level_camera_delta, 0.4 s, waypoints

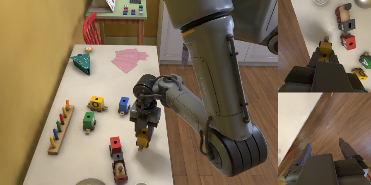R 257 635 1042, 0 100 0, 64 0 77, 94. L 35 700 617, -1 100 0, -95 -1 30, 34. Base. Camera 800, 2 64 77, 100 -2 0

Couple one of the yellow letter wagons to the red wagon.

R500500500 L464477521500593500494 B500500500
